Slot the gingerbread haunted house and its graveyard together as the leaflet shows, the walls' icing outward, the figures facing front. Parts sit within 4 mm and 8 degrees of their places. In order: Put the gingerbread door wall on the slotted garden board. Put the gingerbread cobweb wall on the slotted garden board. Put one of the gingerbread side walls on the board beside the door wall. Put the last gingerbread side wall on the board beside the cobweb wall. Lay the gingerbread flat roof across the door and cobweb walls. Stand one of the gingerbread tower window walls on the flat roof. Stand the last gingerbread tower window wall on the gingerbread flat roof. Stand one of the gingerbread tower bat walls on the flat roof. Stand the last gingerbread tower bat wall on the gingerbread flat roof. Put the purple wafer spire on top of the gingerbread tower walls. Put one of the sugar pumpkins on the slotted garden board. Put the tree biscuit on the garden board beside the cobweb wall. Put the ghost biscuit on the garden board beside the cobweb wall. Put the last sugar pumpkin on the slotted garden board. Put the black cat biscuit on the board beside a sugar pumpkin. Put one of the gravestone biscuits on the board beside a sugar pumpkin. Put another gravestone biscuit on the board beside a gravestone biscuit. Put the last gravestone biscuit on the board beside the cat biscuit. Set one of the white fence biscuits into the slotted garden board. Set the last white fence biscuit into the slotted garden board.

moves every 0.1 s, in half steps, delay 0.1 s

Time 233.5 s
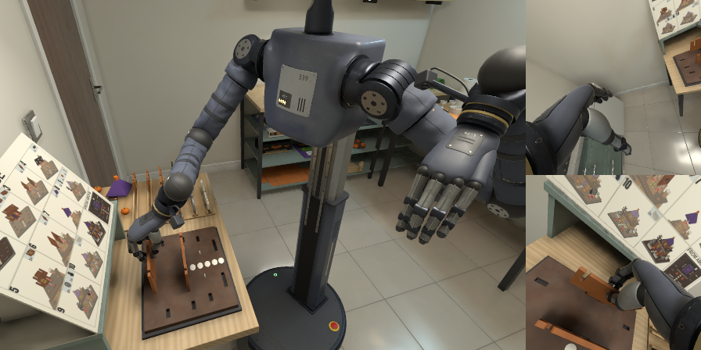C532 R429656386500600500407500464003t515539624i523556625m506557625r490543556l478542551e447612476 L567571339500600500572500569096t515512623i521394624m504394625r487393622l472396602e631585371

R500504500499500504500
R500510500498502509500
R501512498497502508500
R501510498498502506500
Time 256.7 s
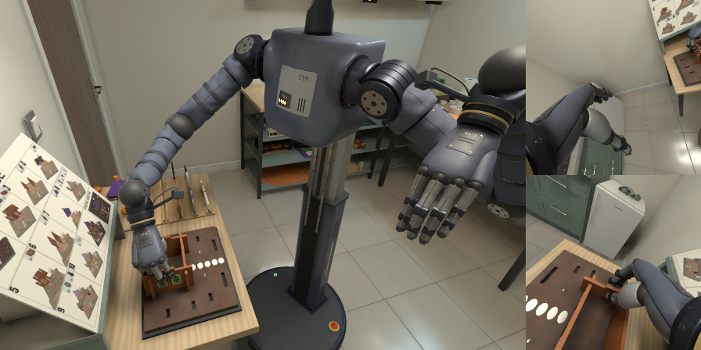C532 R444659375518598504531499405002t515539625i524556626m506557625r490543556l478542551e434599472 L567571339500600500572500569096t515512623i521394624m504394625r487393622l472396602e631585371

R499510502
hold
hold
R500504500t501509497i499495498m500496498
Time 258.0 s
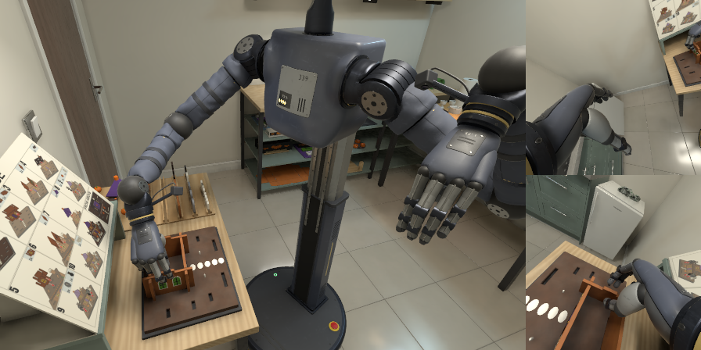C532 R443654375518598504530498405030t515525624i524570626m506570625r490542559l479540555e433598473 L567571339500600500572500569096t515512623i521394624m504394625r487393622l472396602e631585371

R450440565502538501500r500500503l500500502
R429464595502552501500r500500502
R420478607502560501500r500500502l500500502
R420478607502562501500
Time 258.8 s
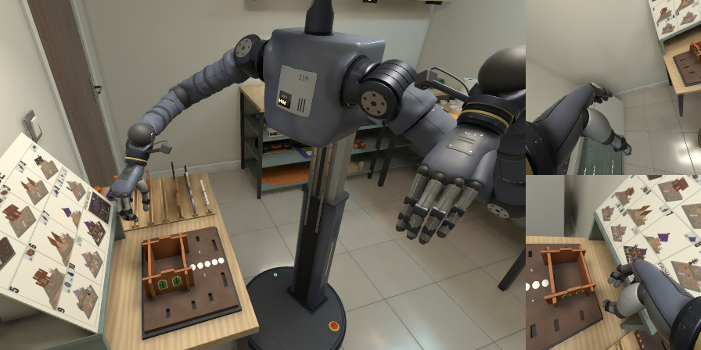C532 R411637416514599493450501414033t515523624i524571626m506571625r490541566l479540559e425585521 L567571339500600500572500569096t515512623i521394624m504394625r487393622l472396602e631585371

R419488604503562500500l500499501
R420498603503560500500
R418516599504558501500
R413532589504556501500e508478529
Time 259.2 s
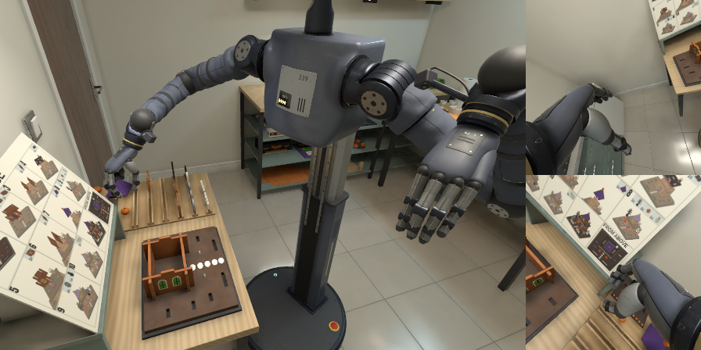C532 R396636436510599489420502440033t515523624i524571626m506571625r490541566l478539560e428579533 L567571339500600500572500569096t515512623i521394624m504394625r487393622l472396602e631585371

R401540570503550500500
R388540553503544500500
R381540539503538500500
R377540531503536500500
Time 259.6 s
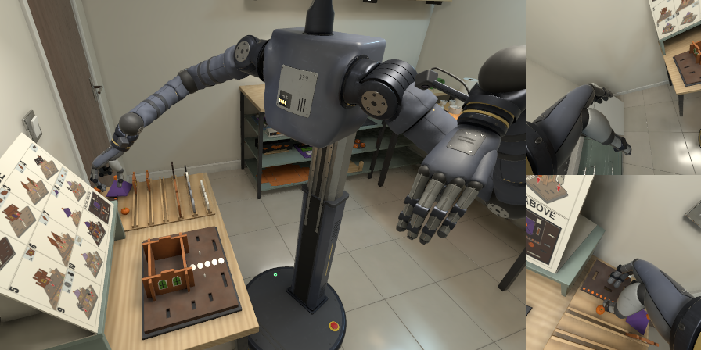C532 R373645450506599488404503473033t515523624i524571626m506571625r490541566l478539560e429578535 L567571339500600500572500569096t515512623i521394624m504394625r487393622l472396602e631585371

R377540529502536501500
R381542527502534501500
R395548525502530501500
R414554520502524501500
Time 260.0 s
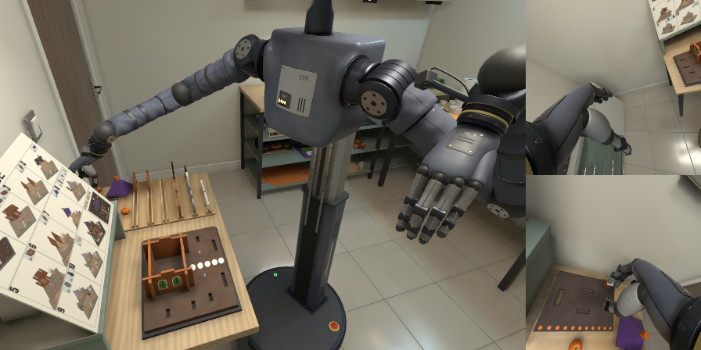C532 R347654457504599488400504499033t515523624i524571626m506571625r490541566l478539560e426586521 L567571339500600500572500569096t515512623i521394624m504394625r487393622l472396602e631585371

R450552509502514501500
R484544501
R500526497
hold
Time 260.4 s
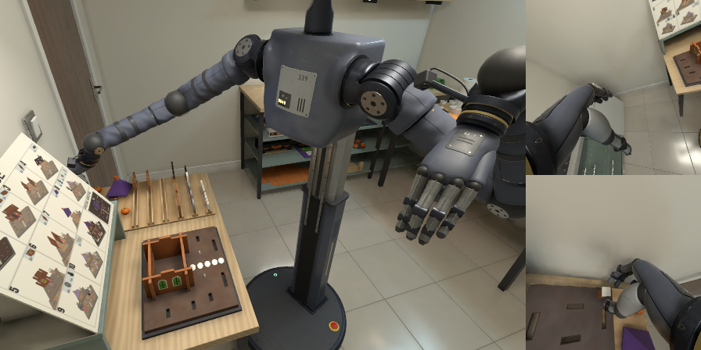C532 R338664459503599488400504508033t515523624i524571626m506571625r490541566l478539560e425591506 L567571339500600500572500569096t515512623i521394624m504394625r487393622l472396602e631585371

hold
hold
R500512497i499498499
R500526497t501505499i499495499m500498499l500500499
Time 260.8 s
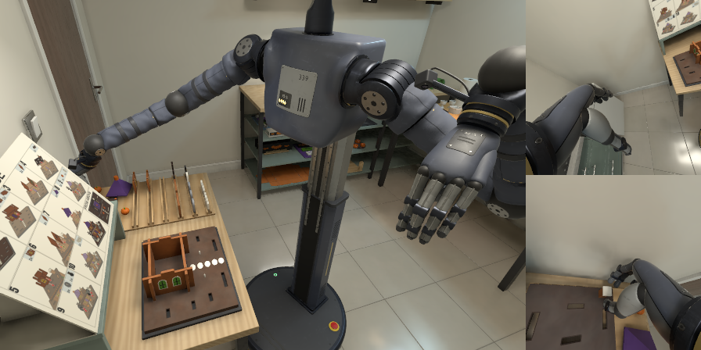C532 R338664459503599488400504507032t515523624i524571626m506571625r490541566l478539560e425591506 L567571339500600500572500569096t515512623i521394624m504394625r487393622l472396602e631585371

R501532496500502500500t500502500i500498500m500498500l501500500
R500530497t501505499i500498499m500497499l500500499
R501522498t501511498i499495499m500494499r500500497l500500498
R499514502t500499500i500501500m500500501r500500501l500500501
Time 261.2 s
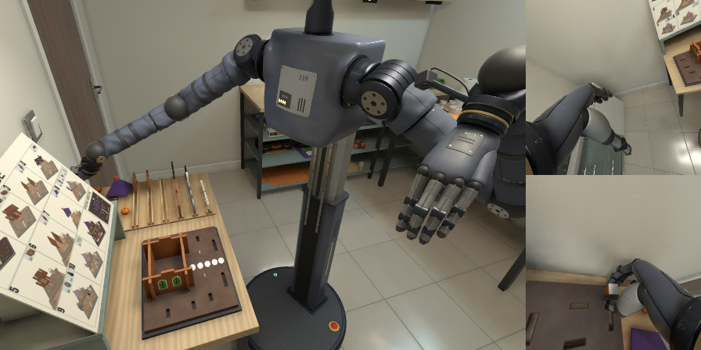C532 R338671458503599488400504508024t515528623i524567625m506568624r490541566l479539559e425593502 L567571339500600500572500569096t515512623i521394624m504394625r487393622l472396602e631585371

Rt499495501m500502501r500500501l500500501
R500502500
hold
hold
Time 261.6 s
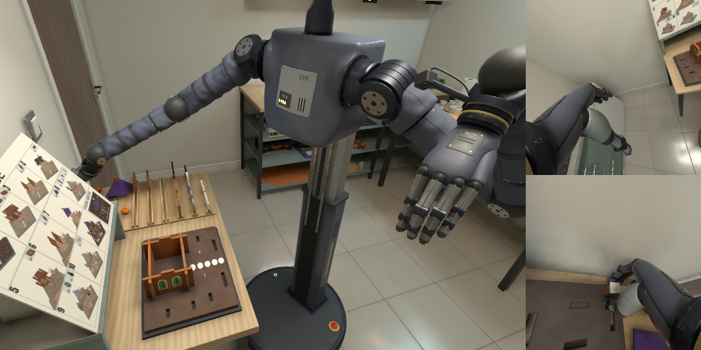C532 R338672458503599488400504508028t515525624i524568625m506568625r490540566l478539560e426593500 L567571339500600500572500569096t515512623i521394624m504394625r487393622l472396602e631585371

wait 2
R500502503
Rm500501500
hold
Rm500502501
hold
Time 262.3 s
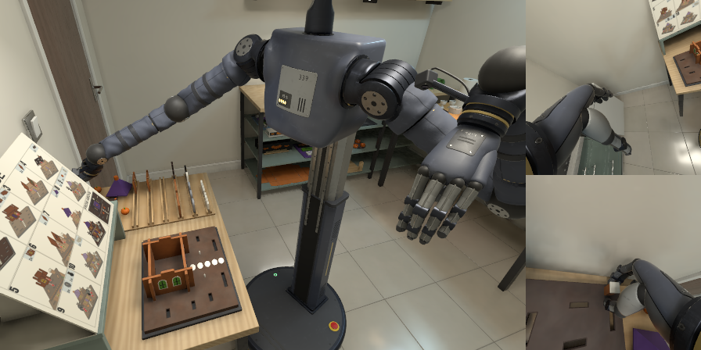C532 R338672459503599488400504508028t515525624i524568625m506568625r490540566l478539560e426593500 L567571339500600500572500569096t515512623i521394624m504394625r487393622l472396602e631585371

Rt501508500i498495500m498501500
Rt502515498i498490497m498501500
Rt503518496i499490497m497497501
Rt503519495i499490497m498495501
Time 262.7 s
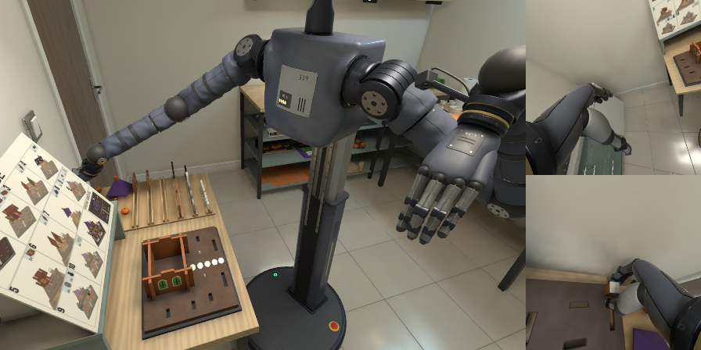C532 R338672459503599488400504508017t516534624i522563624m505568624r490540566l478539560e426593500 L567571339500600500572500569096t515512623i521394624m504394625r487393622l472396602e631585371

Rt503522492i499490496m498495501
Rt503522491i499490496m499496500
Ri499488496m500499500
Rm502503501
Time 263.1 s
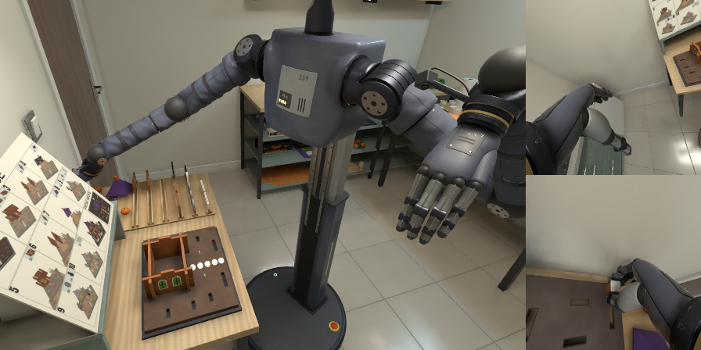C532 R338672459503599489400504508011t516538623i523565624m502562625r490540566l478539560e426593500 L567571339500600500572500569096t515512623i521394624m504394625r487393622l472396602e631585371

Rt503518493m502507501
Rt504517493m502506499
hold
hold
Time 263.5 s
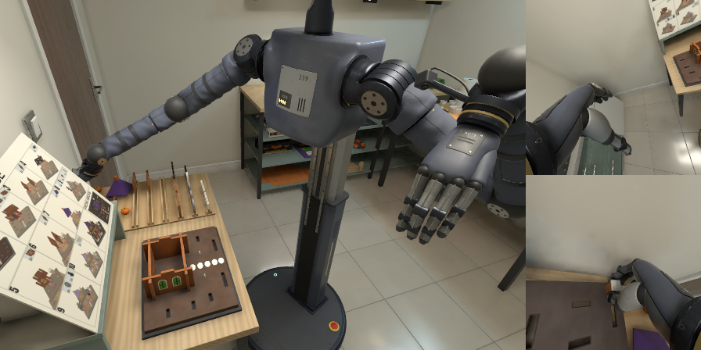C532 R338672459503599488400504508012t515540623i523566625m505567624r490540566l478539560e426593500 L567571339500600500572500569096t515512623i521394624m504394625r487393622l472396602e631585371

Rm499498502
hold
R500490500m498496501
R502476501
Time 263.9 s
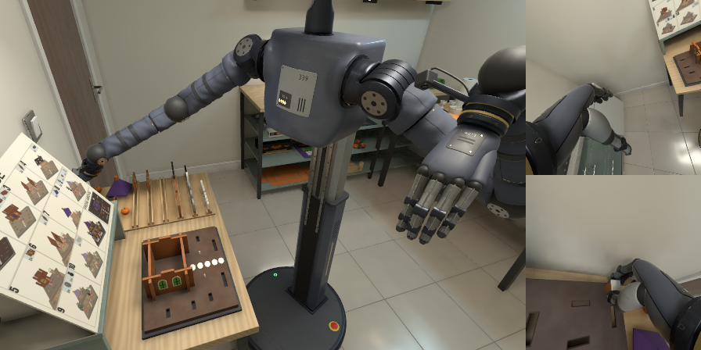C532 R338672459503599488400504508012t515539623i523566625m504566626r490540566l478539560e426593500 L567571339500600500572500569096t515512623i521394624m504394625r487393622l472396602e631585371

R509458502m499499500e496484545
R520446503m500502501e498480559
R539436505e502478572
R554432506e507474579
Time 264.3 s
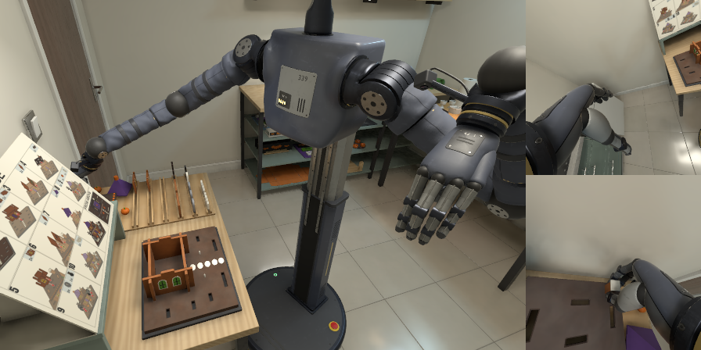C532 R340665459502599489400503508011t515539623i523566625m503564625r490540566l478539560e425591509 L567571339500600500572500569096t515512623i521394624m504394625r487393622l472396602e631585371

R564432506e508468577
R566432506498500499500e508462572
R566432506
R568434507
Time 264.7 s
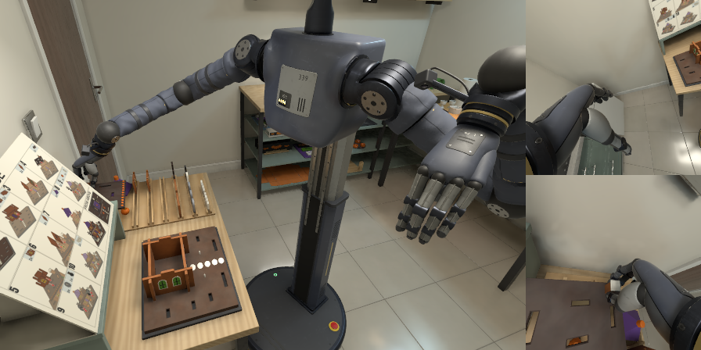C532 R353650460501599488400502509011t515539623i523566625m503564626r490540566l478539560e427584526 L567571339500600500572500569096t515512623i521394624m504394625r487393622l472396602e631585371

R571436507
R574440506
R581454507
R587468509
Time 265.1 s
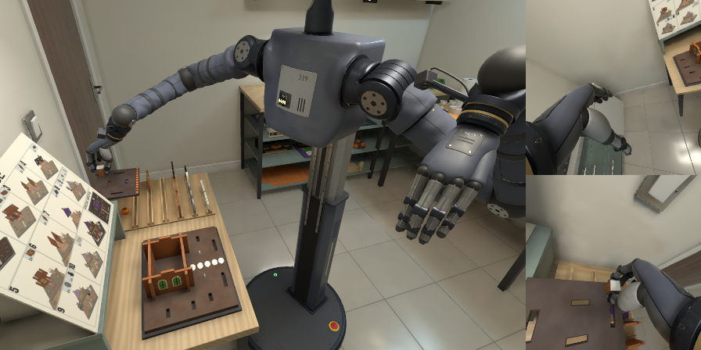C532 R370635462501599488400502509011t515540623i523566625m503564626r490540566l478539560e429572539 L567571339500600500572500569096t515512623i521394624m504394625r487393622l472396602e631585371

R590486504
R589502496
R579512470500502497500
R564516443
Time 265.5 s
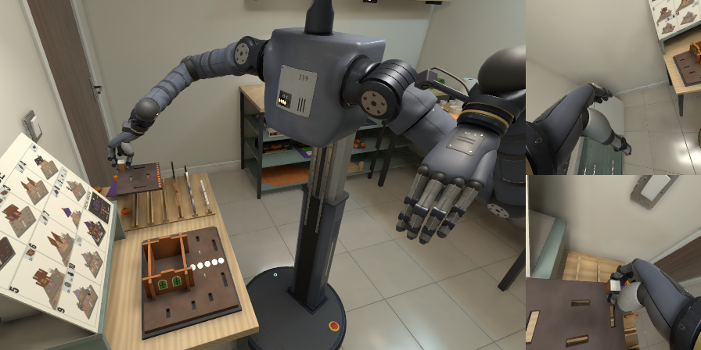C532 R387633463502599488400503509011t515540623i523566625m503564626r490540566l478539560e431568544 L567571339500600500572500569096t515512623i521394624m504394625r487393622l472396602e631585371

R550516422e494580439
R545516416501502498500e494578427
R542514416
R542514416
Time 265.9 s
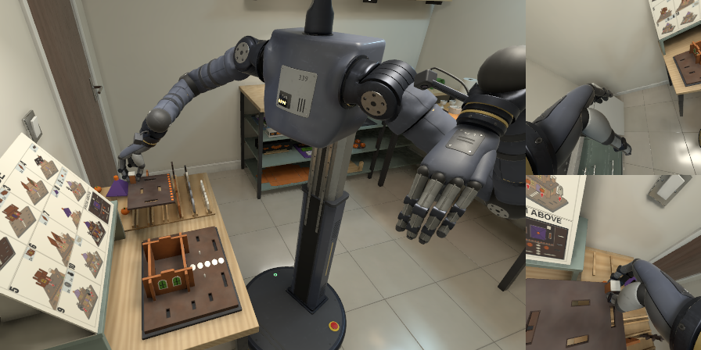C532 R400637446502599489401503510011t515540623i523566625m503564626r490540566l478539560e430587528 L567571339500600500572500569096t515512623i521394624m504394625r487393622l472396602e631585371

R544514417
R544514417498502499500
R544514417
R544514417500502500500e510536412
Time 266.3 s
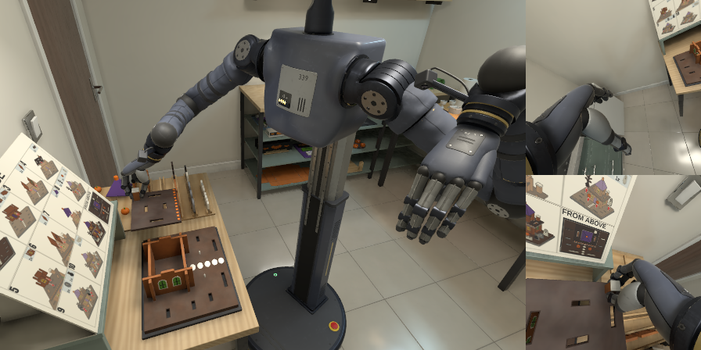C532 R408640430502599488401504511011t515540623i523566625m503564626r490540566l478539560e431597514 L567571339500600500572500569096t515512623i521394624m504394625r487393622l472396602e631585371

R542514419500502500500e510528412
R540514422
R535512431
R532510442500502500500
